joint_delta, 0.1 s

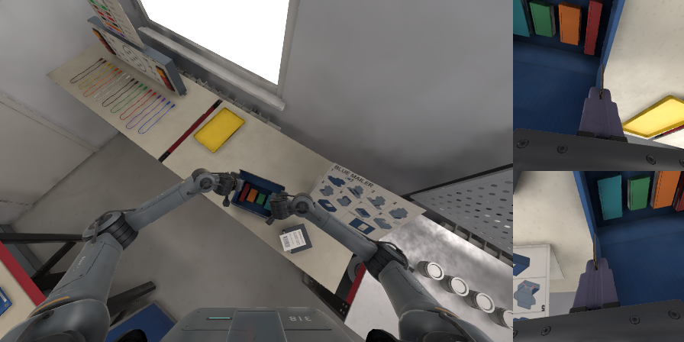R joints 16 27 -54 103 -45 -82 123, 392 -119 195, 37 -16 -92, 39 92 0, 2. L joints 35 32 -68 92 -44 -49 89, 478 93 195, 37 -15 -92, 37 93 0, 2. Torso joints 746. Base. Head 0 69. Camera 216 0 1004, 36 0 -93, 0 -100 0

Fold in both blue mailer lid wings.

R607535289497624507567498 L474541444535665508430498 T499 B500500500
